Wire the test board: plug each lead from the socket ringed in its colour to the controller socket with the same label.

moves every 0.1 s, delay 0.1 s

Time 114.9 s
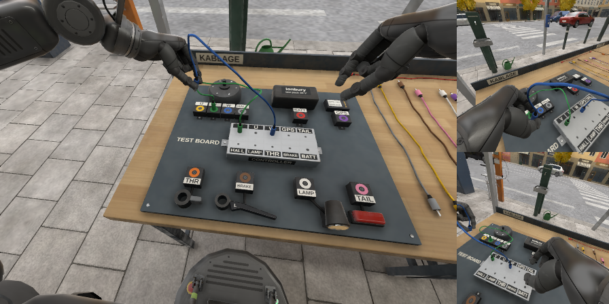C555 R549547317458591505511500599010t515529624i515565625m506543574r490540566l478539560e630534253 L481563347555581479465500406001t516465624i516443625m507456566r490458559l479460554e384532285

L503498502497502492500e499506501
hold
L500498499500500499500
hold
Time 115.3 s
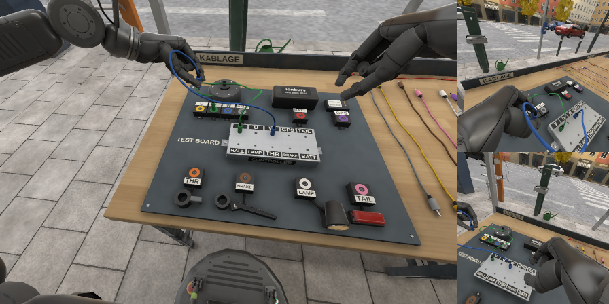C555 R549547317458591505511500599010t515529624i515565625m506543574r490540566l478539560e630534253 L482563348562574476463500407001t516465624i516443625m507456566r490458559l479460554e383536285

hold
hold
hold
hold
R501506511500502503500t500505500i501495500 L511501506500499499500
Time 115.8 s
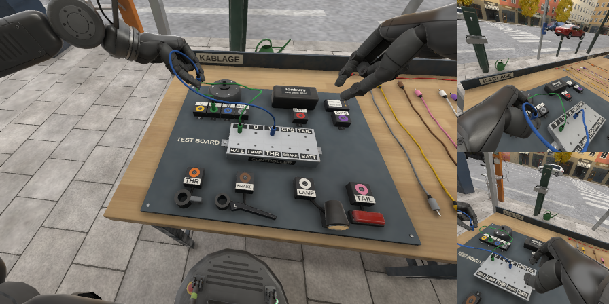C555 R549547317458591505511500599010t515529624i515565625m506543574r490540566l478539560e630534253 L482563348563574476463501407001t516465624i516443625m507456566r490458559l479460554e383536285

R501513525501504506500 L521504514499499497500
R502521537501505509500t500503499i500497499 L528509519498499495500
R502524544502506511500t501507498i501493498m500500499r500500498l500500499 L529511521499499495500
R502527547503507512500t500501500i500498500m499500500r499500500l501500500e497517512 L526515518499499495500
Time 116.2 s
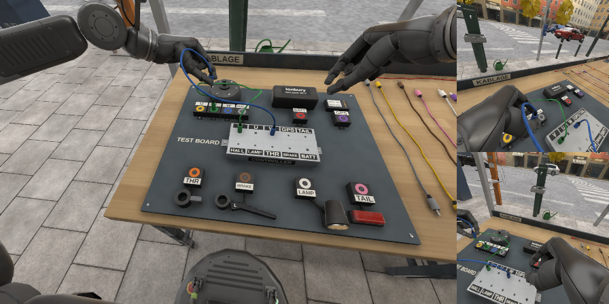C555 R549554329450587508516500599004t515533624i516560625m506544574r490540566l478539560e630537256 L490565354567570475464501407001t516465624i516443625m507456566r490458559l479460554e388536291

R502529548503508512500t500505499i500495499m500500499r500500499l501500499e496516513 L521519514500499496500
R502530542503507510500t500508498i501493498m500500497r500500497l501500497 L513525508500499497500t500492498i501506498m500500499r500500499l500499499
R501531534503506508500t500498501i500502501m500500501r500500501l500500501 L507528504t500494498i501505498
R500529523502504506500l500500501 L502529501e503510504
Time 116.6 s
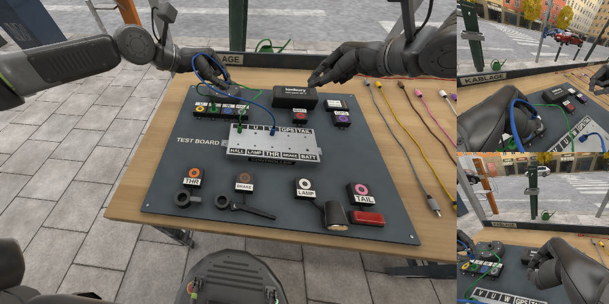C555 R549566348439578515525501597000t515540623i517553623m506544572r490540564l479539558e628544261 L498574359570567475465502406001t515465624i516443625m507456566r490458559l478459553e394540298

R500524513502503504500m500500502r500500502 L500527499
R501514505 L500523498
L499519498
L499510499
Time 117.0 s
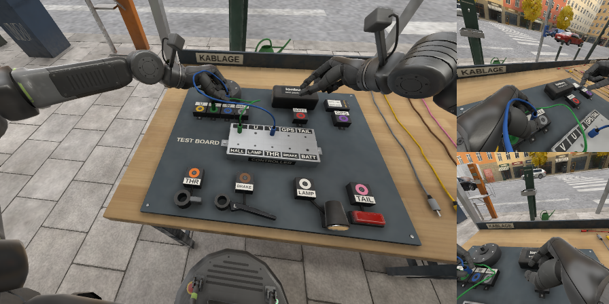C555 R549574353436574519529500596002t515534625i516559626m506544574r490540566l479539559e627550263 L498585359570567475465502406001t515465624i516442625m507456566r490458558l478459553e395545299

hold
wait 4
R499499500 L501498498
hold
hold
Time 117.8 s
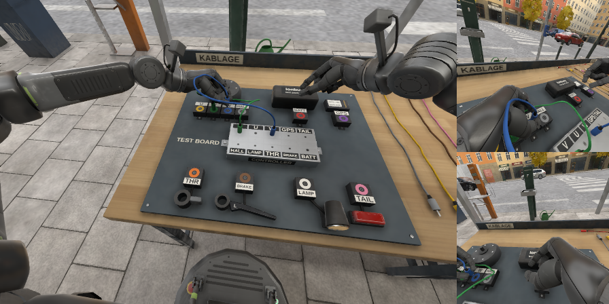C555 R549574353436574519529500596002t515534625i516559626m506544574r490540566l479539559e627550263 L498587359570567476465502406001t515465624i516442625m507456566r490458558l478459553e395546299

R499499499
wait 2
L499502499
L499506499
L499508499
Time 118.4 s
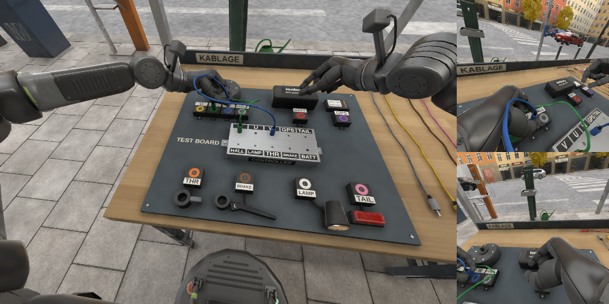C555 R549574353436574519529500596002t515534625i516559626m506544574r490540566l479539559e627550263 L498587359570567476465502406001t515465624i516442625m507456566r490458558l478459553e395546299

L499507499
L500506499
L500506499
L500504498t501493498i501507498
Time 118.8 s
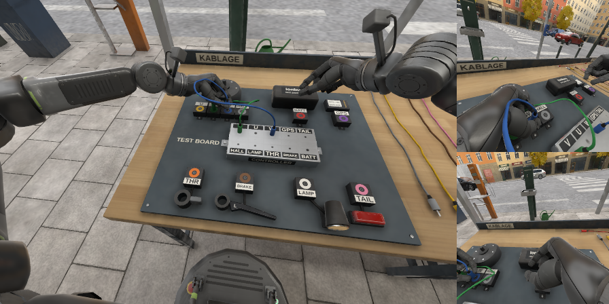C555 R549574353436574519529500596002t515534625i516559626m506544574r490540566l479539559e627550263 L498591359570567476465502406001t515465624i516442625m507456566r490458558l478459553e395548299

Lt500492498i501508498m500500499r500499500
Lt500490497i501509497m500500498r500499499l500500499
Lt500489497i501511496r500499498
Lt500488497i502512496m500499498
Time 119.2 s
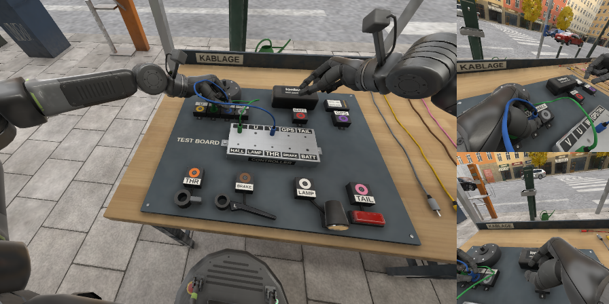C555 R549574353436574519529500596002t515534625i516559626m506544574r490540566l479539559e627550263 L498591360570567476465502406000t516464624i516443625m507456565r490458558l478459553e395549300

L500503498499500500500t501482494i503517493
L499504499498501499500t501481493i503518492l501499499
L498504499497502498500i502514494
L498504499
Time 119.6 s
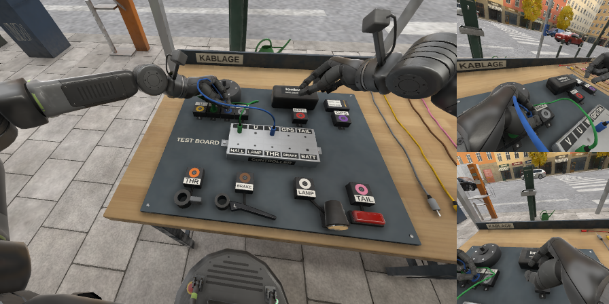C555 R549574353436574519529500596002t515534625i516559626m506544574r490540566l479539559e627550263 L498592359570566475465501406000t516458623i517449623m507455563r490457556l478459551e395550300

L499504499500500500500t499506502i499495502m499502512r500503510l501503509
L500504498i500499502
L500505497
Li501503500
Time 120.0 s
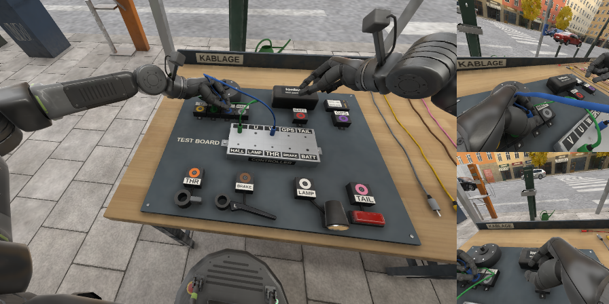C555 R549574353436574519529500596002t515534625i516559626m506544574r490540566l479539559e627550263 L497593360571566474464501407000t515461624i516446625m506457572r490460561l479461557e395551300

Lt501494498i501505498m501500500
Lt501485496i502512495m501500497r500499500l500499498
Lt502479492i503517492r500499498l501500497
Lt502481493i503516493m500500497r500499497l501500497
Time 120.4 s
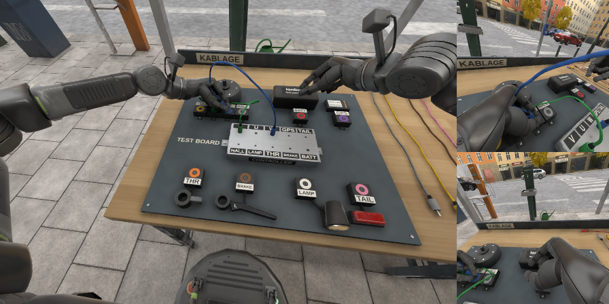C555 R549574353436574519529500596002t515534625i516559626m506544574r490540566l479539559e628550263 L497593360571566474464501407000t516460624i517450624m506457573r490460563l479461559e395552299

Lm500500497l501500497
Lm500500497r500499497
Li503515493m500500497l500500498
Lm500500498l500500498
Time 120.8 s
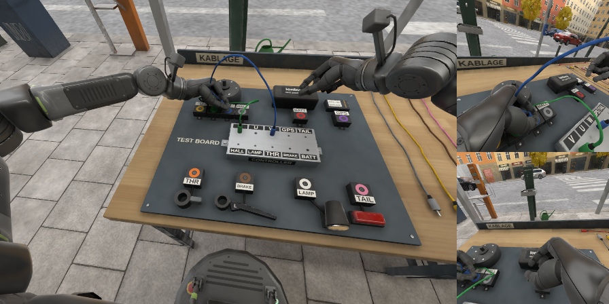C555 R549574353436574519529500596002t515534625i516559626m506544574r490540566l479539559e627550263 L497594360571566474464501407000t514457623i517452624m507456569r490458560l479461555e395552299

L502501497t504488495i502510495m500500499l500500499
Lt504499499i500498499m500500502r500500502l501500502
Lt503509501i498488501m500500505r501503505l500500504
Lt503511502i498486502r500502505
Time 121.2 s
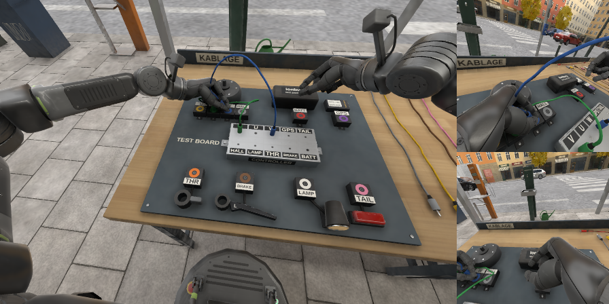C555 R549574353436574519529500596002t515534625i516559626m506544574r490540566l479539559e627550263 L497594360571565473464501407000t512458623i517451624m507456567r490457558l479461554e395552299

Lt502509501m499499505r500501505l500500503
Li499494501m500500503r500500505l500500503
Lm500500502l500500503
Li499500500r500501506l501500503
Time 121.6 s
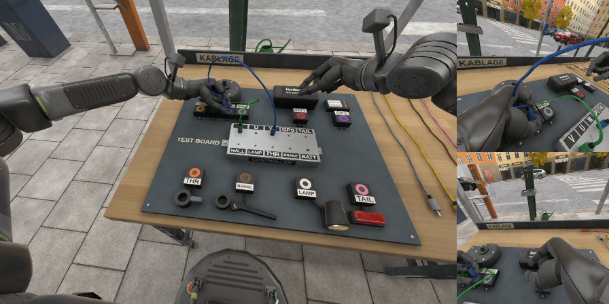C555 R549574353436574519529500596002t515534625i516559626m506544574r490540566l479539559e628550263 L497594360571566474464501407007t515468624i516438626m506456573r490459561l479461558e395552299

L505500497501501506500t500503500i500498500r500501506l501500503
L506497496504501514500r500501507e512467507
L507493496507501518500m500501500r500500508l500499501
L508491495508500520500
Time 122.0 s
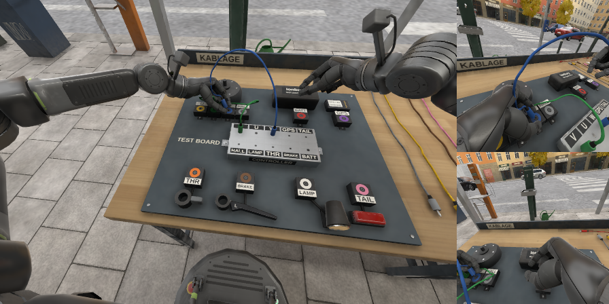C555 R549574353436575519529500596002t515534625i516559626m506544574r490540566l479539559e628550263 L497594360564572475464500407010t515471624i515436626m506456574r490460565l479461562e397546300

L506492495508500521500l500500499
L503491497509500522500l500500498
L502492499509500521500r500499498
L502492499509500521500r500499497e528467503
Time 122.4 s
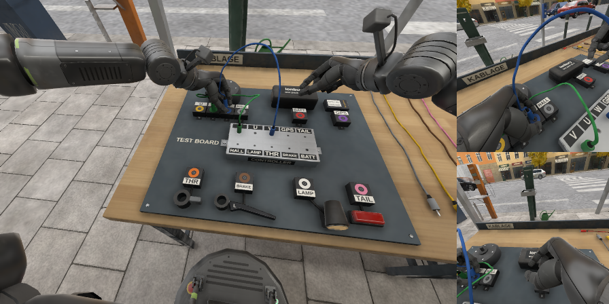C555 R549574353436574519529500596002t515534625i516559626m506544574r490540566l479539559e627550263 L498592359541590483463500407010t515472624i515436626m506457574r490460571l479461561e404530303

L501494499506500515500r500499497
L501496499503500507500r500500498
Lr500500498
hold
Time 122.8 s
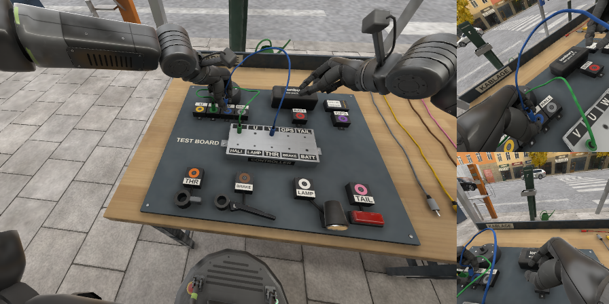C555 R549575353436574519529500596002t515534625i516559626m506544574r490540566l479539559e627550263 L498590359521597491463500407010t515472624i515436626m506457574r490459568l479461560e412521303

Lr500501499
Lr500501499
hold
L499499499
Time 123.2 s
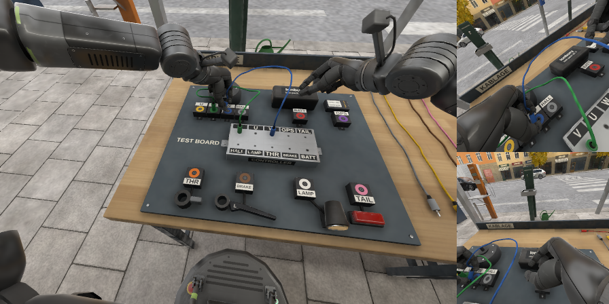C555 R549574353436574519529500596002t515534625i516559626m506544574r490540566l479539559e627550263 L498590359521597492463500407010t515472624i515436626m506457574r490460567l479461560e412521303

hold
hold
hold
hold
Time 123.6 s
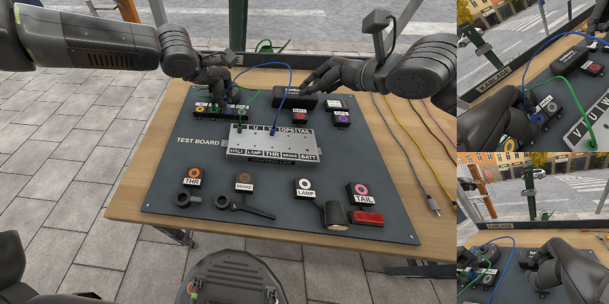C555 R549574353436574519529500596002t515534625i516559626m506544574r490540566l479539559e627550263 L498590359521597492463500407010t515472624i515436626m506457574r490460566l479461560e412521303

hold
hold
hold
hold
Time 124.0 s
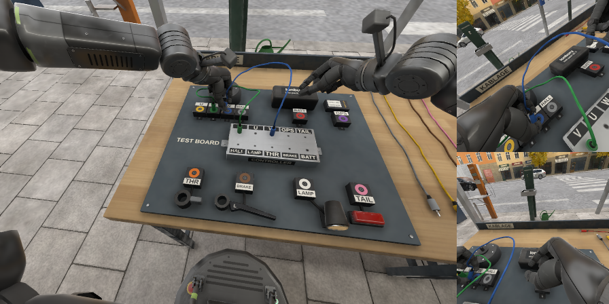C555 R549574353436574519529500596002t515534625i516559626m506544574r490540566l479539559e627550263 L498590359521597492463500407010t515472624i515436626m506457574r490460566l479461560e412521303

hold
hold
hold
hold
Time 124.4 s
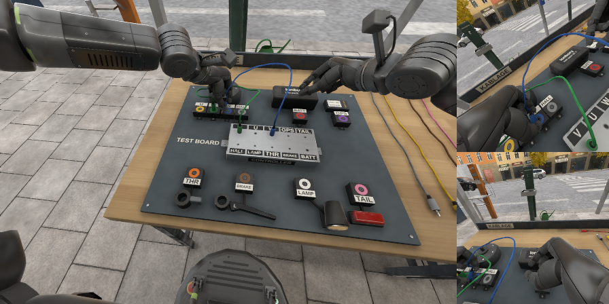C555 R549574353436574519529500596002t515534625i516559626m506544574r490540566l479539559e627550263 L498590359521597492463500407010t515472624i515436626m506457574r490460566l479461560e412521303

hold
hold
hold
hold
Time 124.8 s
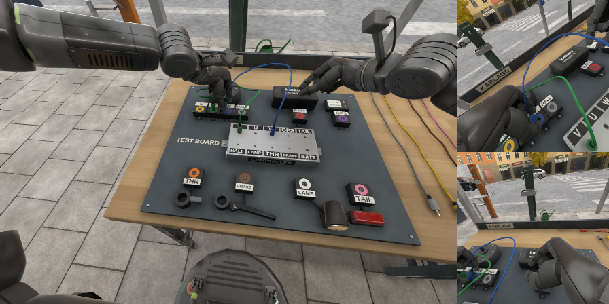C555 R549574353436574519529500596002t515534625i516559626m506544574r490540566l479539559e627550263 L498590359521597492463500407010t515472624i515436626m506457574r490460566l479461560e412521303

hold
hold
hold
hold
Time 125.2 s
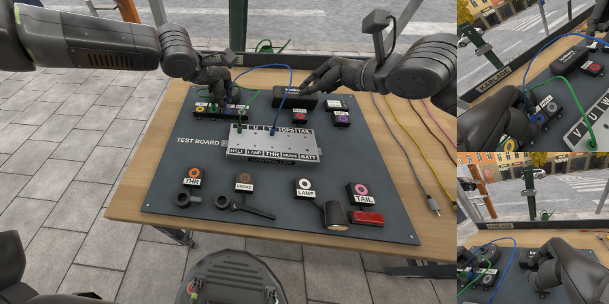C555 R549574353436574519529500596002t515534625i516559626m506544574r490540566l479539559e627550263 L498590359521597492463500407010t515472624i515436626m506457574r490460566l479461560e412521303

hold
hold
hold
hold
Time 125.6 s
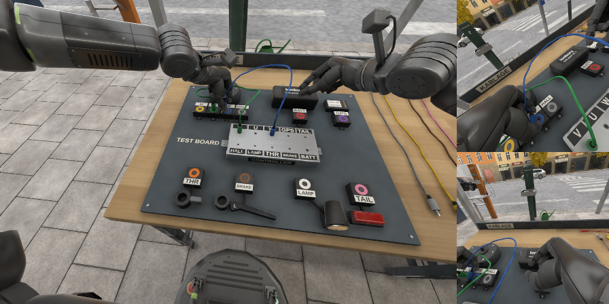C555 R549574353436574519529500596002t515534625i516559626m506544574r490540566l479539559e627550263 L498590359521597492463500407010t515472624i515436626m506457574r490460566l479461560e412521303

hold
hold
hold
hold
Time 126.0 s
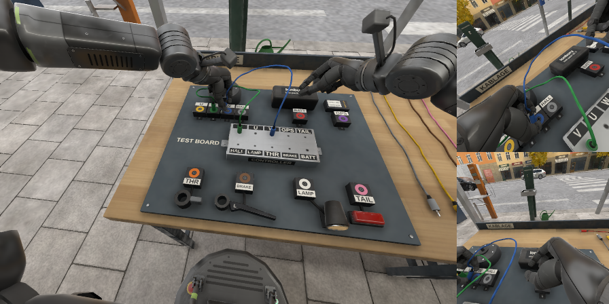C555 R549574353436574519529500596002t515534625i516559626m506544574r490540566l479539559e627550263 L498590359521597492463500407010t515472624i515436626m506457574r490460566l479461560e412521303

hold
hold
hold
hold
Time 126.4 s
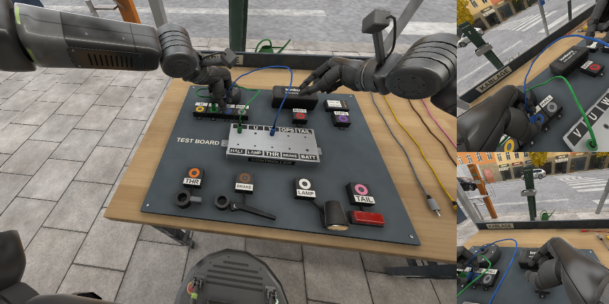C555 R549574353436574519529500596002t515534625i516559626m506544574r490540566l479539559e627550263 L498590359521597492463500407010t515472624i515436626m506457574r490460566l479461560e412521303

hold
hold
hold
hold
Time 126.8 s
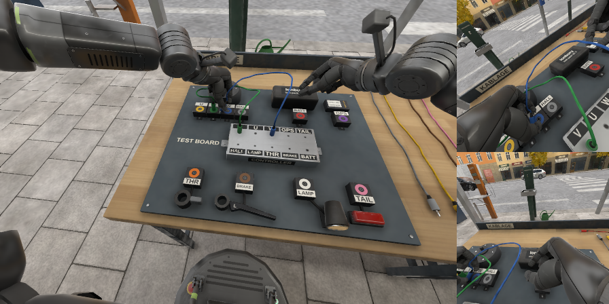C555 R549574353436574519529500596002t515534625i516559626m506544574r490540566l479539559e627550263 L498590359521597492463500407010t515472624i515436626m506457574r490460566l479461560e412521303

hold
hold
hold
L499498501500493504500t500501500i499498500
